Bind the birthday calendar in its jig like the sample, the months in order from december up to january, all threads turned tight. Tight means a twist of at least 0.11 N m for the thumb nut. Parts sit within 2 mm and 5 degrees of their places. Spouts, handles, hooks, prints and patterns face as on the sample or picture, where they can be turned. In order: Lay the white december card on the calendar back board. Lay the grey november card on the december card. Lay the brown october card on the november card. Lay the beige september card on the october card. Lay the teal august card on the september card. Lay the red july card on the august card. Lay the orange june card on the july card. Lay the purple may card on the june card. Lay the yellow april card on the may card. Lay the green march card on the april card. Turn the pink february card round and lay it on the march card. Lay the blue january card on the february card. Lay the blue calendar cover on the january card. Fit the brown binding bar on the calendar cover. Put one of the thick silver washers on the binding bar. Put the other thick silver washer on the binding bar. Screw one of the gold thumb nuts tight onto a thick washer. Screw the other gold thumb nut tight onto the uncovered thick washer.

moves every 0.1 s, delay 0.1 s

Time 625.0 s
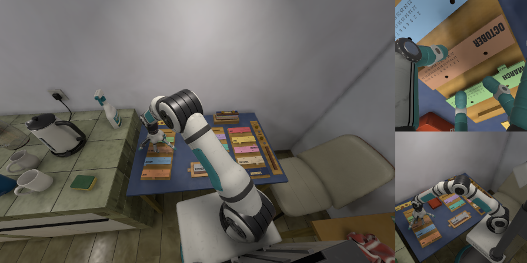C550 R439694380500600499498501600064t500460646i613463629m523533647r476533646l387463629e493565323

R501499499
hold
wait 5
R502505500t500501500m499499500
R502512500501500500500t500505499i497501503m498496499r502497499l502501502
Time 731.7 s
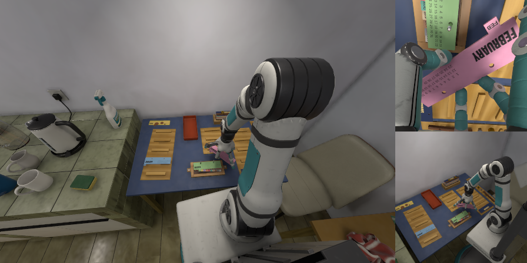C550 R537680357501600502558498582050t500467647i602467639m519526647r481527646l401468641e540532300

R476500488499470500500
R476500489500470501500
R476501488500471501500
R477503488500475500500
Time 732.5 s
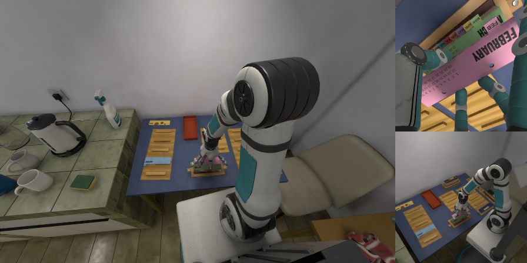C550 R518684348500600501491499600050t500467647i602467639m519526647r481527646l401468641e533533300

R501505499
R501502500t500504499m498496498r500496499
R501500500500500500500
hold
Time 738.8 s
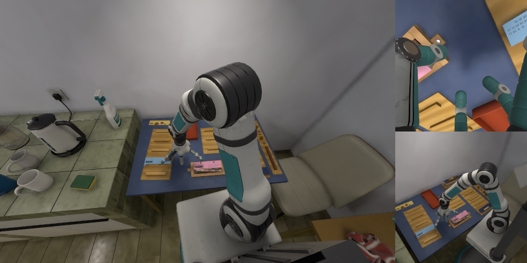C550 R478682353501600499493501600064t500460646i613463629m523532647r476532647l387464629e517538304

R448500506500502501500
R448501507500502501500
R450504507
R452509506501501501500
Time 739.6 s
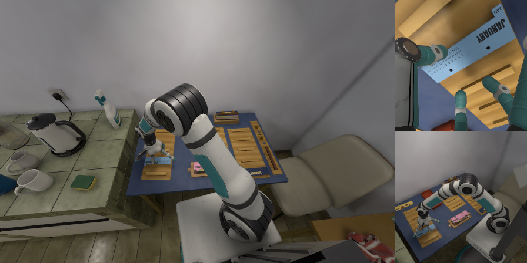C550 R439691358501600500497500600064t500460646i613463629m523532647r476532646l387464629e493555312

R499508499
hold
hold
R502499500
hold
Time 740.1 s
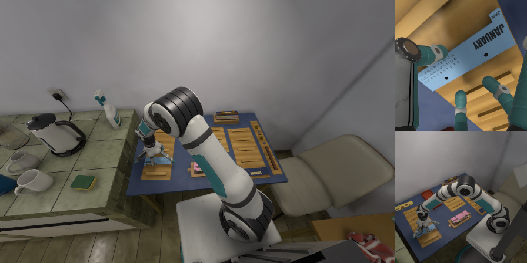C550 R439694358500600500497500600064t500460646i613463629m523532647r476532646l387464629e492556313

hold
R501506500t500501500r501500500
R501513500t500502500i499500501m499498500r502498500l501500501
R501516500500501501500t500504499i496501503m497496499r503496499l505501504
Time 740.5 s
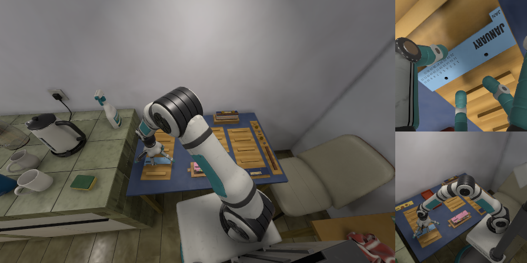C550 R439695358500600500497500600064t500460646i613463629m523532647r477532647l387464629e492557314

R501515500t500501500i499500500m499499500r500499500l500499500
R502511500t500499500i501500499m501501500r499501500l498499499
R501506499
R501502499
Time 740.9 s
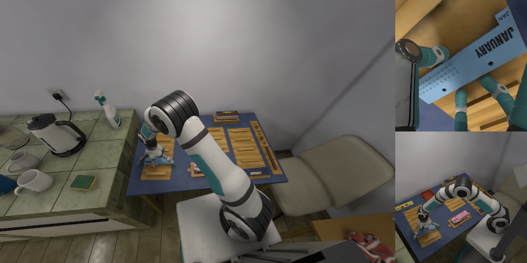C550 R439702359500600500498500600059t500462646i611464630m522530646r478530646l388463630e490561316

R501500499
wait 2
Rt500502500m498498500r502498500
Rt500504500m497497500r503497500
Rm497497500r503497500
Rt500504500m497496500r502496500
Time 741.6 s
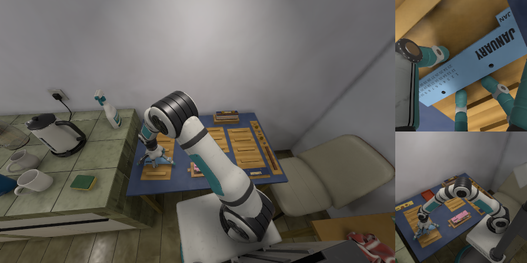C550 R439702359500600500498500600056t500464646i613463629m521530646r479529646l389463630e489561316

Rt500504500m498496500r502496500
Rm498496500r502496500
Rt500499500m500499500r501500500
Rt500503499i498501501m499498499r501498499l500500499
Rt500505498i494502505m498497498r502497498l503501503
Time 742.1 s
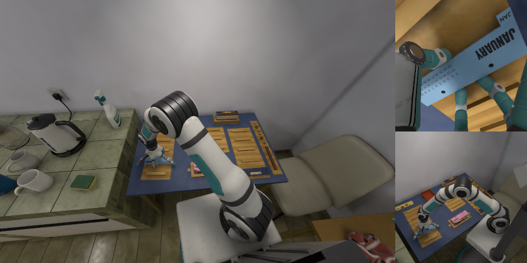C550 R439702359500600500498500600051t500466647i613463629m519527647r481527647l389463630e489561316

Ri494502505l504502504
Ri495502504m498497499l504502503
Rt500505499i494502504l504502503
Ri494502504l503501502
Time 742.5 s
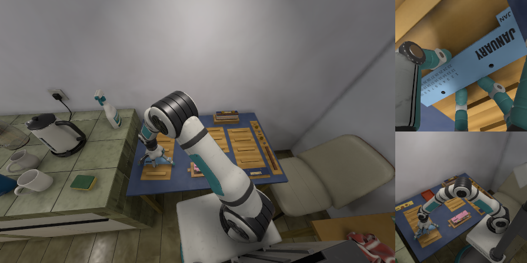C550 R439702358500600500498500600049t500466646i607465634m519526646r482526646l393465635e489561316

Rr501497499l506502504
hold
R501496500i497501502l506502504
R501490499
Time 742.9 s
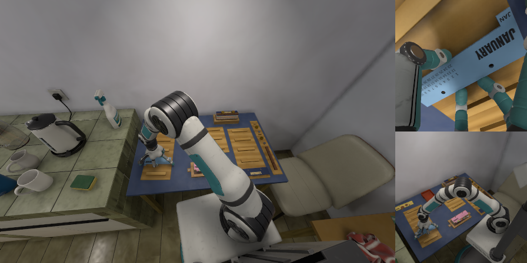C550 R439702358500600500498500600049t500467646i601467638m519526646r481526646l399468639e489561316

R502480499i497501502l504501502
R503469499
R510463498500499500500i498501502m499496499
R520463497
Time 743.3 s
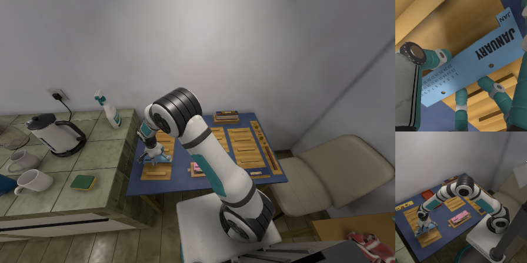C550 R439694358499600500498500600049t500467646i598468640m518526646r481526646l404469642e493556313

R532470495500499500500i497501502r500496499
R543482493500498500500
R550492493
R552498492
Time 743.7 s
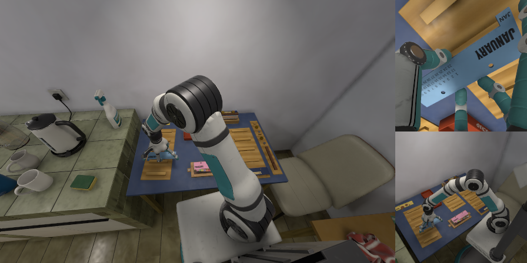C550 R452682357499600500496500600049t500466647i596469642m519526646r481526646l405469642e504545308

R552499492500499499500
R552499492500498499500
R552499492499498500500
R552500492
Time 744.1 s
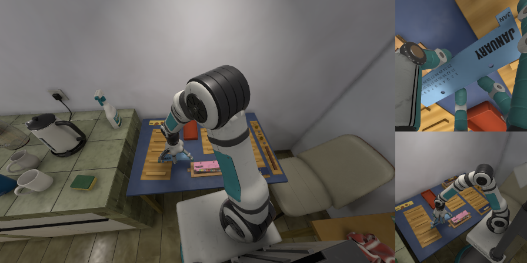C550 R477682354499600500494500600049t500466647i595469642m519526646r481526646l405469642e517538304

R552500492500499500500
R552499492
R551499493500499499500
R549500493500498499500
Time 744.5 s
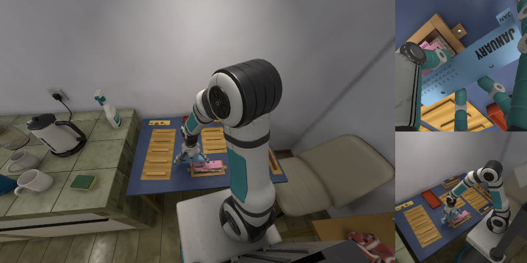C550 R499682351498600499492500600049t500466647i595469642m519526646r481526646l405469642e527534301

R544502493
R536505494
R524507497
R512508498
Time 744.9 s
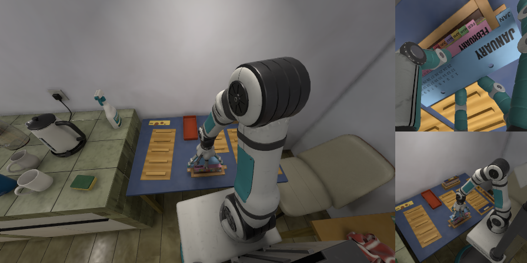C550 R516684349499600499490501600049t500466647i595469642m519526646r481526646l405469642e533533301

R504506500t500506498r501497500
R501502500
hold
R501499499
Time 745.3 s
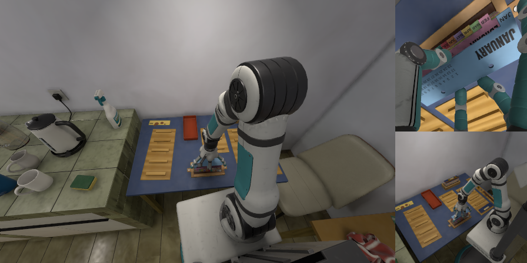C550 R518686348499600499491501600049t500467647i595469642m519526646r481526647l405469642e533534302

hold
R501500500500499500500
R500502500499499499500
R500503500499499499500
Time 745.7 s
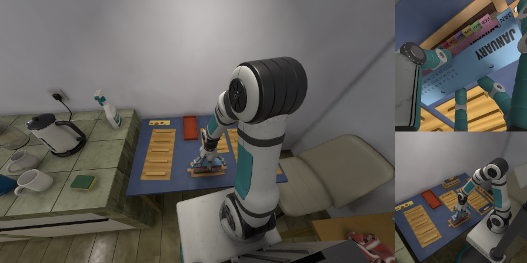C550 R518686349500600499490501599049t500467647i595469642m519526646r481526647l405469642e533534303

R501503500
R501502499
R501502499
R501502499
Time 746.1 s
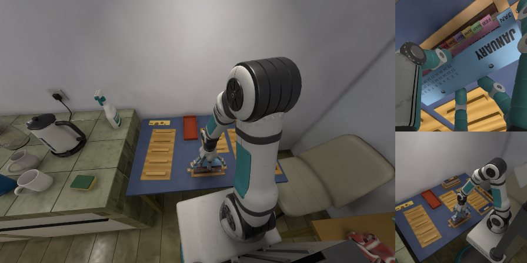C550 R518687349500600498489502599049t500467647i595469642m519526646r481526647l405469642e532534304

hold
hold
hold
R501507499
R501515500
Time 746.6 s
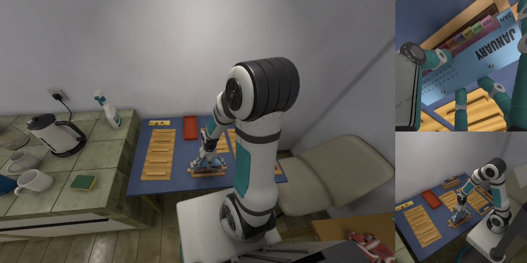C550 R518688349500600498489502599049t500467647i595469642m519526646r481526647l405469642e532535305

R501515500m500497500
R501509500501501500500
R501504499
hold
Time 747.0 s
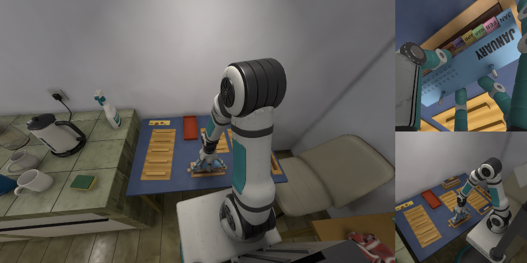C550 R518694349501600499490501599049t500467647i595469642m519526647r481526647l405469642e530538311

hold
Rt500504498m499498499r501497499
Rt500501500m500499500r500499500
Rt500499500m501500500r499500500
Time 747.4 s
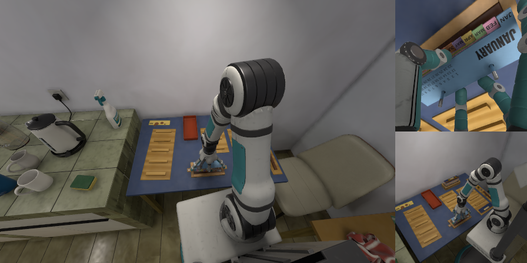C550 R518694349500600499490501599049t500467646i595469642m519526647r481526647l405469642e530538311

Rm501501500r499501500
Rt500499500
Rt500499500m501501500r499501500
Rt500497500m502503500r498503500
Rt500494500i506498497m504505500r496505500l494498497
Rt500496500i511496493l489497493
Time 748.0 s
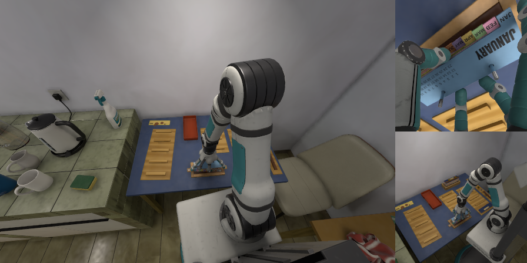C550 R518694349500600499490501599056t500463647i596469642m521529647r479529647l405469642e530538311

Ri512496491l488496491
Ri510497492l490497492
Ri507497494l493497494
Ri505498496l495498496
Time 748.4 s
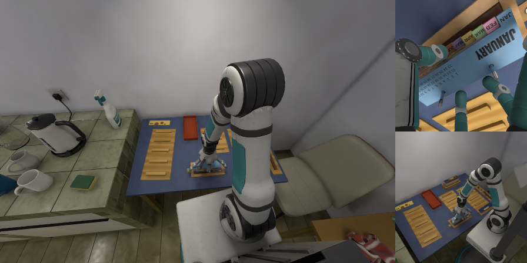C550 R518694349500600499490501599064t500460647i609465633m524532647r476532647l391465633e530538311

hold
hold
hold
R501497500
R501489500
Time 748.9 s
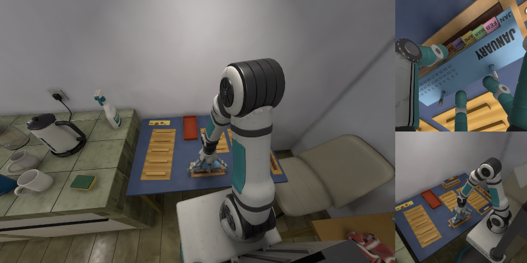C550 R518694349500600499490501599064t500460647i613463629m524533647r476532647l387463629e530538311

R501480499
R503475498
R507475499
R520482501
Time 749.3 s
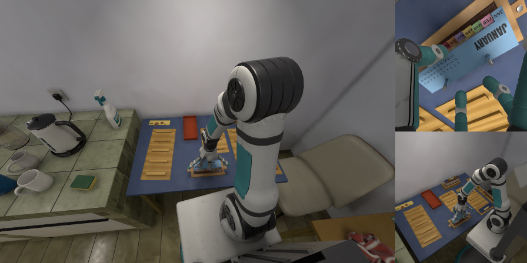C550 R519684349500600499490501599064t500460647i613463629m524533647r476532647l387463629e533533301

R535490502
R547496501
R554498500
R557499499
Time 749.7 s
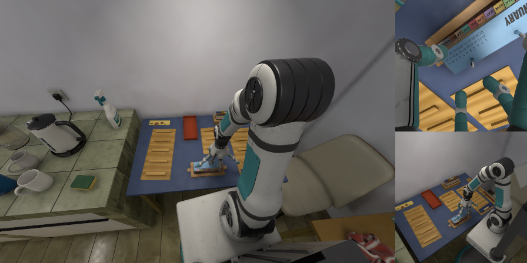C550 R534682349500600499490501599064t500460647i613463629m524533647r476532647l387463629e538532298

R557500497
R556500495
R556500493501500499500
R556500490
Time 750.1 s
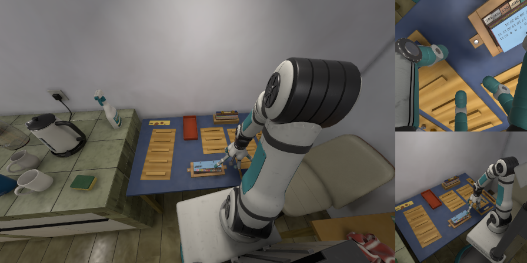C550 R561682348499600500490500599064t500460647i613463629m524533647r476532647l387463629e549532297

R556502488
R554507488
R550513489
R539520491
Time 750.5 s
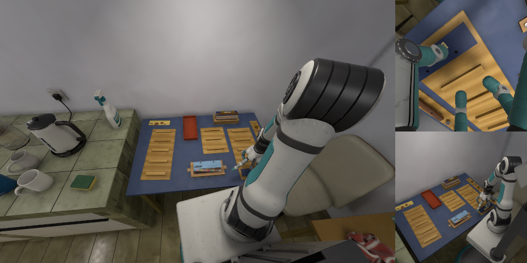C550 R584685343499600500490500600064t500460647i613463629m524533647r476532647l387463629e559534300

R526524494
R513521497
R505514499
R501506499
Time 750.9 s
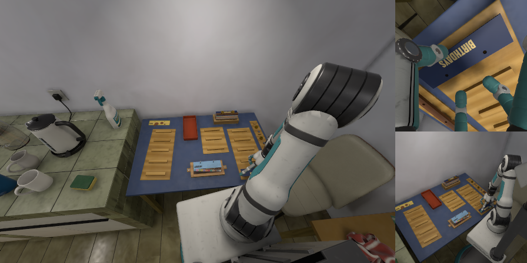C550 R591693342500600500490500599064t500460647i613463629m524533647r476532647l387463629e566538305

hold
R499500499
hold
R500501500t500501500m499499500r501499500
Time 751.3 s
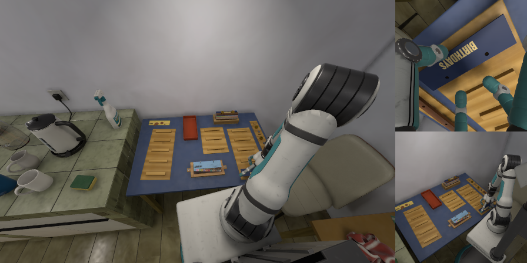C550 R591694342500600500490500599064t500460647i613463629m524533647r476532647l387463629e567539307

R499506500
R498513500
R499517500
R500516500
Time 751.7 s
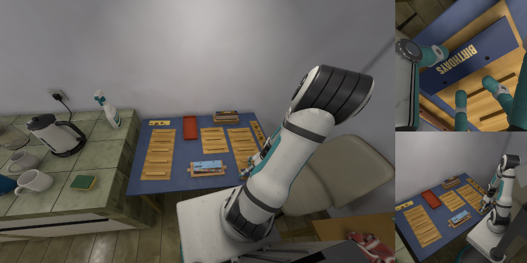C550 R591698342500600500490500599062t500461647i613463629m523532647r477531647l387463629e568541309

R500512500
R500507499
R500502499501500500500
R500500499
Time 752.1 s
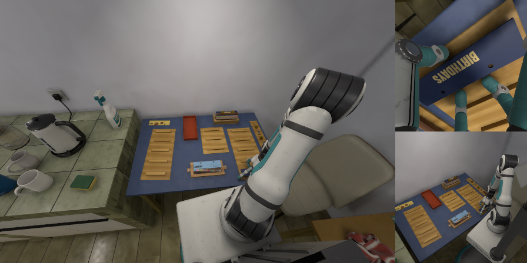C550 R591703342500600500490500599062t500461647i613463629m523532647r477531647l387463629e571544313

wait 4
R499499500
hold
R499500499
hold
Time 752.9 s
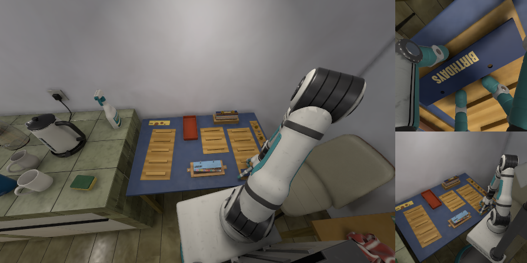C550 R591703342500600500490500599062t500461647i613463629m523532647r477531647l387463629e571544313

hold
Rt500502500m499498500r501498500
Rt500505500m497495500r503496500
Rt500505500m497495500r503496500
Rt500505500m496495500r503496500
Rt500505500m496495500r503496500
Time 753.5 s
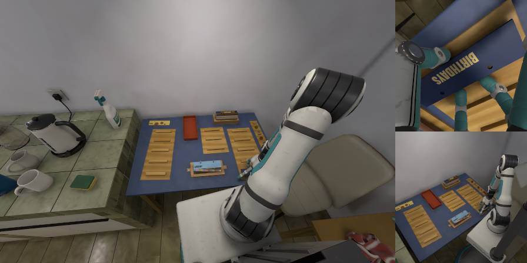C550 R591703342500600500490500599053t500466647i613463629m520527647r479528647l387463629e571544314

Rt500501500m499499500r504495500
Rt500503499m498497499r502498499
Rt500506497i497501503m497495497r502496497l503501503
Ri494502505r501497498l506502505
Rt500508497i493502506m497495498r502495498l507502506
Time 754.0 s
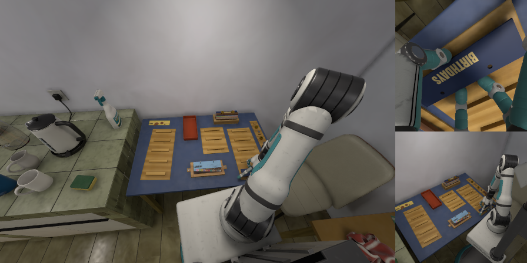C550 R591703342500600500490500599049t500467647i612463630m519526647r481526647l388463630e571544313

Rt500507498m498495499
Ri494502505l506502505
hold
R500498500i497501502m498494498l503501502
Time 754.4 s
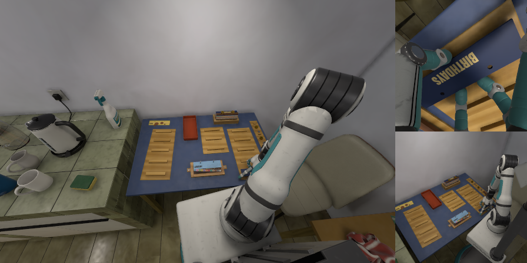C550 R591703342500600500490500599048t500467647i604466637m518526647r481526646l396466637e571544314

R500493500i500500499l500501500
R499485499
R498473499
R494463500
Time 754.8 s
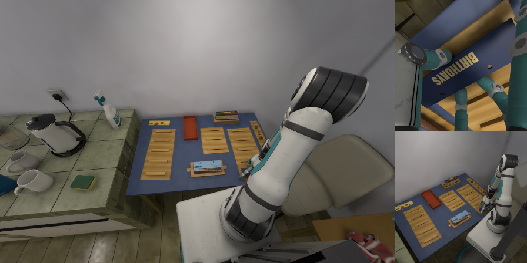C550 R591700342500600500490500599048t500467647i599468640m518526647r481526646l400468640e569542311

R483462503
R470467507
R458480509
R450491511i504499497m499494498r501495499l497498498
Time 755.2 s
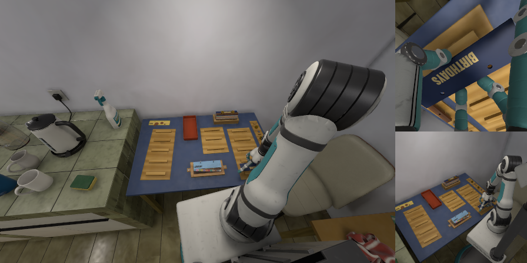C550 R581683344501600501490499599048t500467647i599468641m518526647r481526646l400468640e555533298

R447498511
R447500510
R447500508
R446500507500501501500
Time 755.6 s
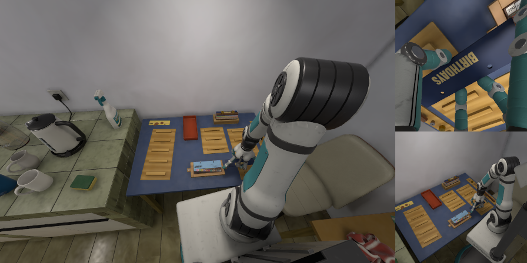C550 R561682348501600500490500600048t500467647i599468641m519525647r481526647l398467638e548532298

R446500505
R446500503
R447501500
R449501497
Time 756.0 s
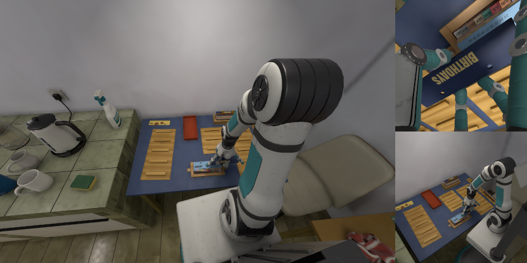C550 R538682350501600500491500600048t500467647i599468641m519525647r481526647l397466638e540532298

R457504496
R467506497r500495499
R481508499
R492508500
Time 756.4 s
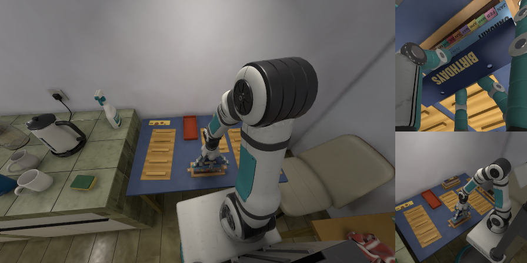C550 R518684349501600500491500600048t500467647i599468641m519525647r481526647l397466638e532533301

R499505500
hold
R501500499
hold
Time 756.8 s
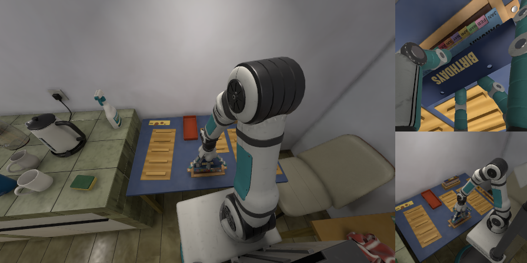C550 R517686348500600500491500600049t500467647i599468641m519525647r481526647l397466638e532534302

hold
R502501500499500500500
R503502499
R503503499
R502503499
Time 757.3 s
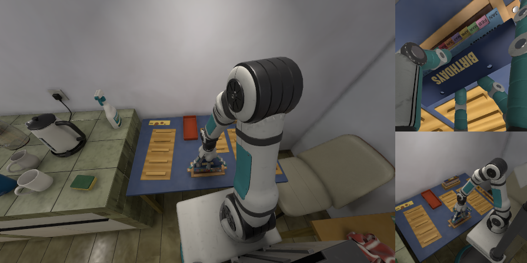C550 R517687348500600499491501600049t500467647i599468641m519525647r481526647l397466638e532534304

R501503500
R501502500
R501501499
Rm500495499
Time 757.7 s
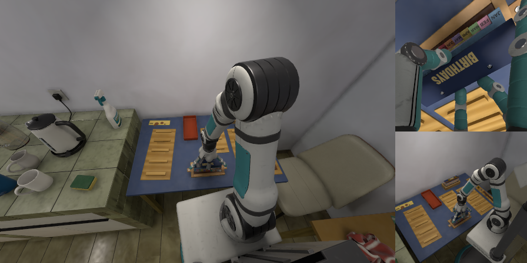C550 R517688349500600499491501600049t500467647i599468641m519525647r481526647l397466638e531535305

hold
hold
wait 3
R502499500
hold
